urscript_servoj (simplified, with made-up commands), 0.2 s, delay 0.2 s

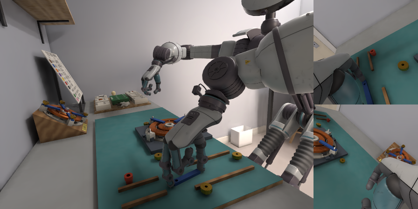R joints 142 78 -108 126 76 -57 32, 639 -316 123, -1 0 -100, 94 35 0, 11, tips 24 36 133, 26 81 135, 9 54 93. L joints 138 58 -117 115 54 -63 80, 750 276 32, 0 0 -100, -98 -18 0, 52, tips 21 -8 153, 21 -105 154, 9 -55 84. Torso joints 363. Base. Camera 923 626 313, -30 -92 -25, -94 33 -9
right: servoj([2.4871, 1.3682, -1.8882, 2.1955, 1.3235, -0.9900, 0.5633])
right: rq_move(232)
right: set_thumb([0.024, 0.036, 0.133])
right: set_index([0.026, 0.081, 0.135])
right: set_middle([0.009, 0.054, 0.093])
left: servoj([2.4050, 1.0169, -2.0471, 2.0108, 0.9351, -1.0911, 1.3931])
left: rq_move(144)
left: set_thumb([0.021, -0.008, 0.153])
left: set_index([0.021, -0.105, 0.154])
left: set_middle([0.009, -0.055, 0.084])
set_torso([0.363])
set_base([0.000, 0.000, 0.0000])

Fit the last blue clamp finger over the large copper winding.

right: servoj([2.4882, 1.3682, -1.8873, 2.1948, 1.3257, -0.9905, 0.5622])
left: servoj([2.4220, 0.9998, -2.0696, 2.0009, 0.9416, -1.0755, 1.3974])
left: set_thumb([0.021, -0.007, 0.153])
left: set_index([0.021, -0.106, 0.154])
set_base([0.000, 0.000, -0.0003])
